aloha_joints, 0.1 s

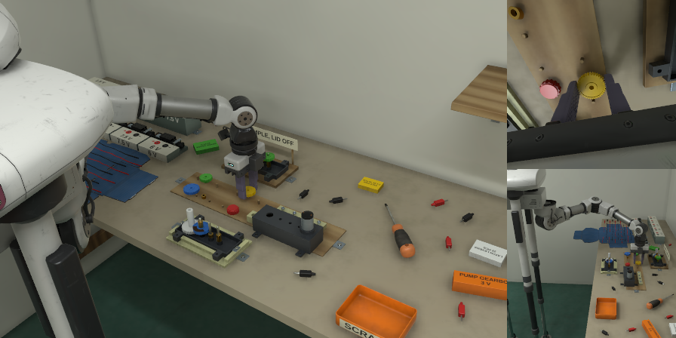R joints -39 97 107 86 81 73 53, 806 -24 32, -1 -1 -100, 99 -14 -1, 37. Torso joints 642. Camera -229 -677 892, 72 44 -55, 49 -87 -6
[-0.679, 1.689, 1.876, 1.508, 1.413, 1.277, 0.925, 0.34, 0.642]

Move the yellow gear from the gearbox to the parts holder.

[-0.679, 1.687, 1.878, 1.509, 1.417, 1.273, 0.924, 0.31, 0.642]
